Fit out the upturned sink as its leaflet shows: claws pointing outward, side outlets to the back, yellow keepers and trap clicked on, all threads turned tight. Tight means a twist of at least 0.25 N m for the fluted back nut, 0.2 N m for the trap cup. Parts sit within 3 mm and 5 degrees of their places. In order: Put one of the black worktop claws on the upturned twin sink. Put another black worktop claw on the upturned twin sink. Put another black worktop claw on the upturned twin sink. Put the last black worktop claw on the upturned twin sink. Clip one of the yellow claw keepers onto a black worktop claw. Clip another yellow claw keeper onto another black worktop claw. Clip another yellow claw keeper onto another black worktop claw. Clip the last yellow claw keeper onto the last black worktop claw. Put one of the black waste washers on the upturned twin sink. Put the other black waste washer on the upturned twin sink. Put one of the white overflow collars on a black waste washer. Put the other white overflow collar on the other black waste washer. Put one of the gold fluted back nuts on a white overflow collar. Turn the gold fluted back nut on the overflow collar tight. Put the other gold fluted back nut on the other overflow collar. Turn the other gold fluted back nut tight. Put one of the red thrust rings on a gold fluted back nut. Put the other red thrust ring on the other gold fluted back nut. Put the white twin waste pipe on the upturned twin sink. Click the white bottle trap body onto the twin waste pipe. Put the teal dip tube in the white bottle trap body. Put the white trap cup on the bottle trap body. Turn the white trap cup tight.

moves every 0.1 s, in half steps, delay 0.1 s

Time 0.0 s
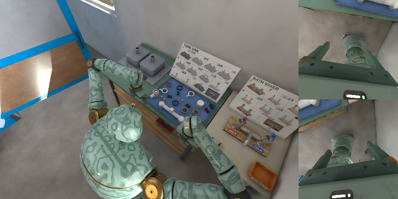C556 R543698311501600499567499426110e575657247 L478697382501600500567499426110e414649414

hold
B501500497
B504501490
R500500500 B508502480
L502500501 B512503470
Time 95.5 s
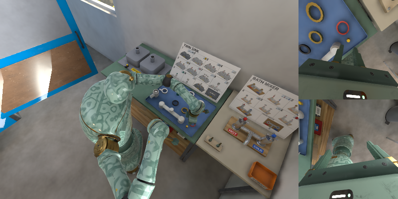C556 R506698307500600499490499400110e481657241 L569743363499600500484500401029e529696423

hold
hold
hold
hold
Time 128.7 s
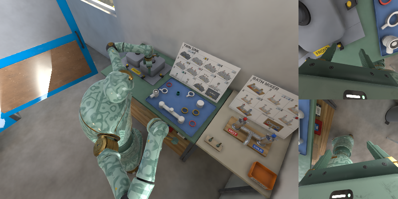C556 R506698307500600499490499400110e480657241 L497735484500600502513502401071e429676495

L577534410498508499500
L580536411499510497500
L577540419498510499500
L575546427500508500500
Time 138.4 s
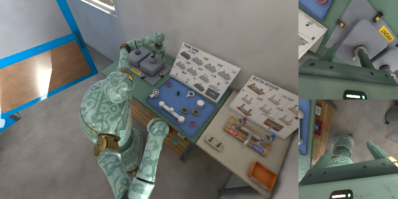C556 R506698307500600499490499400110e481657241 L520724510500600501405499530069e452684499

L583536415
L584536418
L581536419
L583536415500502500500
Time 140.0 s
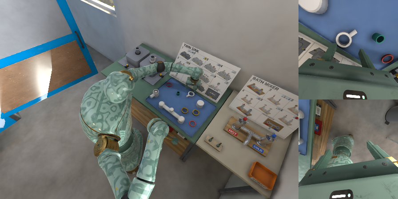C556 R506698307500600499490499400110e481657241 L588754443498600501406498533069e519700459

L510502493
hold
hold
hold
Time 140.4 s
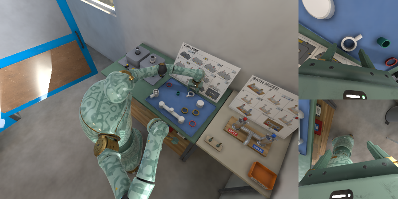C556 R506698307500600499490499400110e481657241 L590755441499600501406499533069e520700457

hold
hold
L499498502
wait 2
L498502499
L496520498498502499500
L492540498
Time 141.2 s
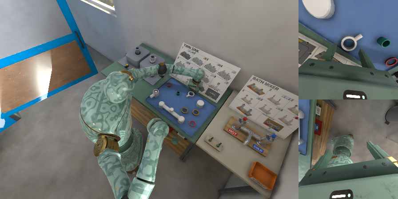C556 R506698307500600499490499400110e481657241 L590756441499600501406499533069e519701457

L494544499
L498534499
L499522497
L498514499
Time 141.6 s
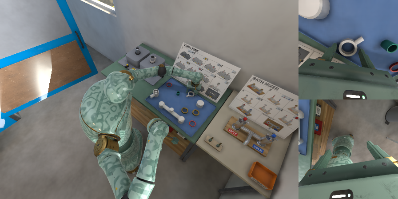C556 R506698307500600499490499400110e481657241 L589764441499600500406499534069e519705457

hold
L500500500
L500498500500500500478
hold
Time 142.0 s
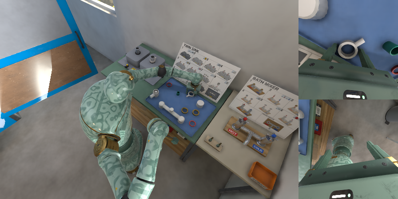C556 R506698307500600499490499400110e481657241 L589766441499600500406499534069e519706457

hold
hold
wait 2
L498482499
L494464504500496500500
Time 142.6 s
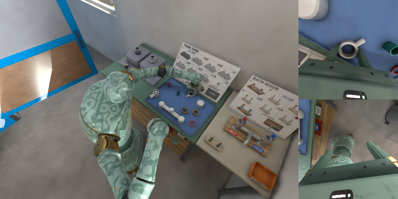C556 R506698307500600499490499400110e481657241 L589765441499600500406499534055e519705457

L470448526500478500500
L446442550500458500500e455466578
L426446570499442502500
L414454577498434504500
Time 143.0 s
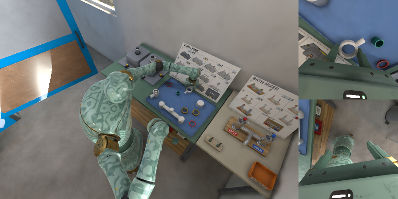C556 R506698307500600499490499400110e481657241 L579753450500600501400500507055e510699471

L412460581499430502500
L411460583499430502500
L410460582499430502500
L410460582499430502500
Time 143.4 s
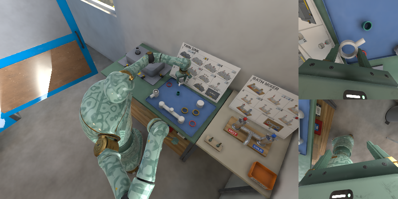C556 R506698307500600499490499400110e481657241 L561744468500600500410501457055e491693488

L412460581499432502500
L414460582499432502500
L415460580501430503500
L412460581501430503500
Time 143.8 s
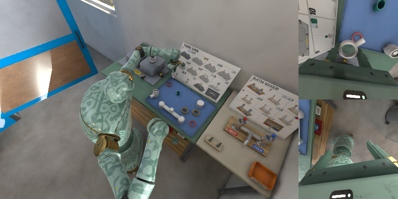C556 R506698307500600499490499400110e481657241 L542736485500600501443501418055e471688496

L412460581499430502500
L411458583499430502500
L415460580499432502500
L414460582499430502500e425494501
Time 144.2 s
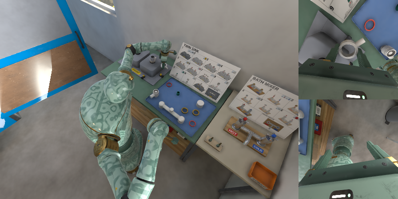C556 R506698307500600499490499400110e481657241 L526728500500600500483500401055e457686499

L414464582502430501500e431492497
L415472580501432503500e439490494
L414482582501432503500e444488492
L415490580500432500500e447488491
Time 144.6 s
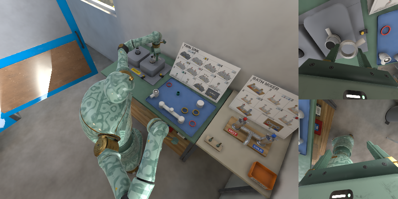C556 R506698307500600499490499400110e481658241 L505721520499600499541500409055e439683498

L415494580502432501500e450488490
L415496580502432501500e460488491
L414496582502430501500e467488489
L418496579502432501500e477490492
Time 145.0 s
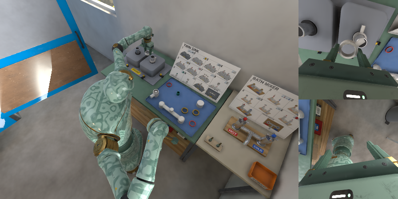C556 R506698307500600499490499400110e481657241 L487720537499600499580500441055e430681496

L418496579502434501500e488490497
L423496572500440500500e498492499
L432496561502448501500e505494503
L446496550502456501500
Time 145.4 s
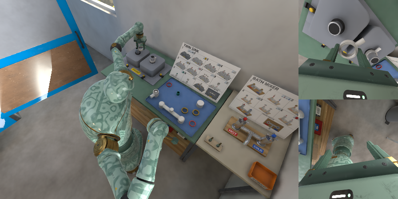C556 R506697307500600499490499400110e480657241 L472719551500600498598500478055e429679495

L464498536502470501500
L477498522502482501500
L491498511502492501500
hold
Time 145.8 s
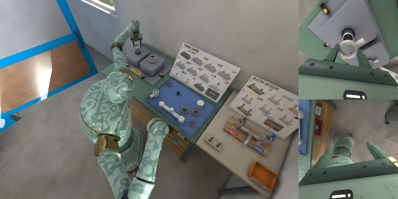C556 R506697307500600499490499400110e481657241 L465719557500600499600500498055e431678496

L500500500500500500500
hold
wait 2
L499512513
L495526524
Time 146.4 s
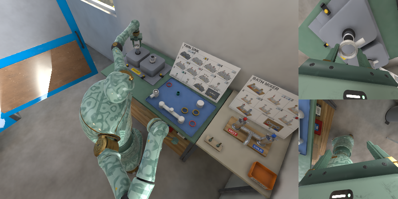C556 R506698307500600499490499400110e481657241 L465719558499600499600501499055e431678496

L495526524
L497518516
L497514507
L499512502
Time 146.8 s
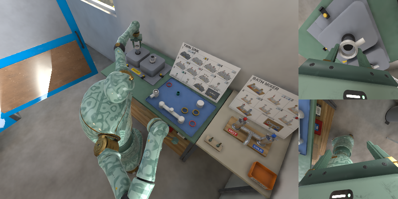C556 R506698307500600499490499400110e481657241 L464725562499600499600501499055e436681497

L500514500501498498500
L500514500
L498508499
hold
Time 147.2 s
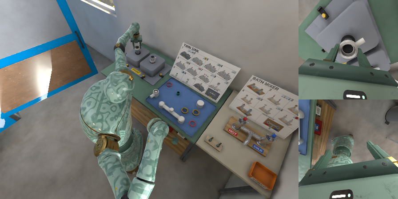C556 R506698307500600499490499400110e481657241 L464727562500600499600500500055e435682497

L500500500
hold
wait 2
L500518500
L500536500
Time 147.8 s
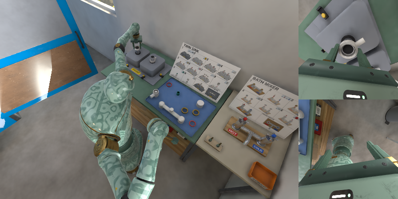C556 R506698307500600499490499400110e481657241 L464729562500600500600500500055e434683497

L500546500
L500542500
L500532500
L500518500
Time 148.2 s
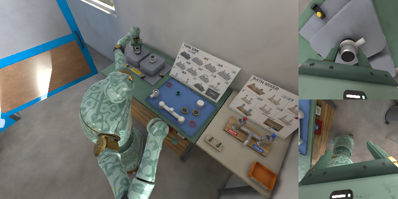C556 R506698307500600499490499400110e481657241 L464738562500600500600500500055e433686497

L500508500
hold
hold
L500500500500500500500
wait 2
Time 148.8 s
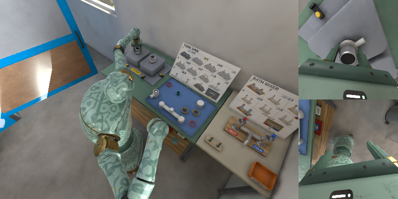C556 R506698307500600499490499400110e481657241 L464739562500600500600500500055e433686497

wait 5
L500500500500500500511
hold
hold
hold
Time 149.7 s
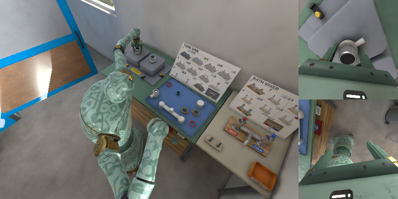C556 R506698307500600499490499400110e481657241 L464739562500600500600500500066e433686497

hold
L498488499
L498470499
L497448501
L497430501
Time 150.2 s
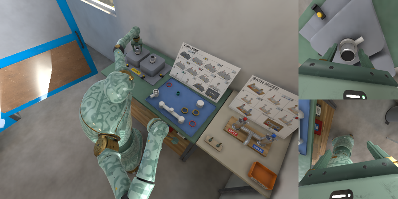C556 R506698307500600499490499400110e481657241 L464735562500600500600500499066e433685497

L516432479500504500500
L543450445499508502500
L561472416497512501500
L569490402498514499500e464488488
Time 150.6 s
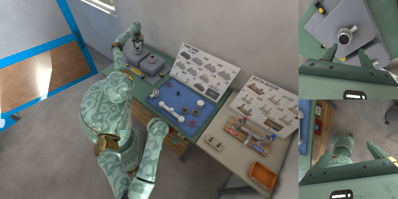C556 R506698307500600499490499400110e481657241 L470722555499600500600501496066e431679496

L574498396498516499500e476494491
L577500395498516499503e491492496
L577502395498514499500e504490500
L577502395498514499500e516490503
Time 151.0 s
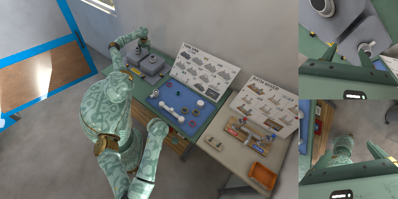C556 R506698307500600499490499400110e481657241 L488722531500600501599501483069e426676494

L577508395498516499500e527496508
L577516395498516499500e534504511
L576522396498514499500e544510514
L576524396498514499500
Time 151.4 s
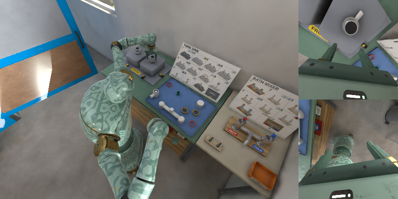C556 R506698307500600499490499400110e481657241 L504725509500600501596501472069e433676496

L575526398498516499500
L574528397498516499500
L573526399498514499500
L575526400498514499500
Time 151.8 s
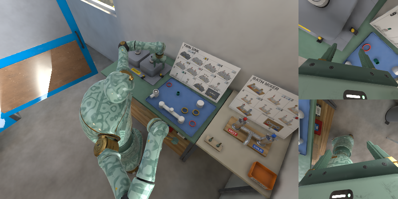C556 R506697307500600499490499400110e481657241 L521731487500600501592501462069e450680499

L575526400498516499500
L575526398498516499500
L575526400500514500500
L574526402501514498500e605548469
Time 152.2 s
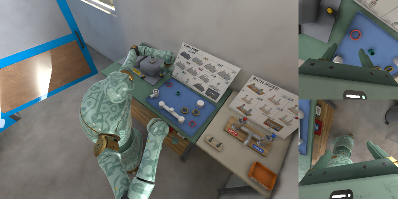C556 R506698307500600499490499400110e481657241 L535736468499600500588501453069e467688498

L575524400499516497500
L575524400501516498500
L574526402501514498500
L574526402499514497500
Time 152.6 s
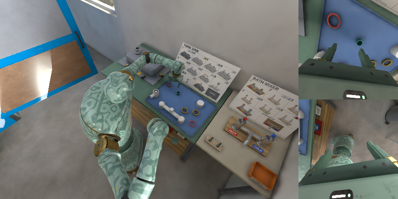C556 R506697307500600499490499400110e481657241 L553743444499600500582501443069e495699485

L575524400499514497500
L574524402501514498500
L575526400501516498500
L576526401499516497500
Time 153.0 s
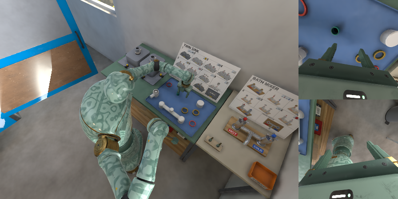C556 R506698307500600499490499400110e481657241 L567748425499600500576501435069e509704471

L575526405499514497500
L571524407499514497500
L564522417501512498500
L553518432501510498500
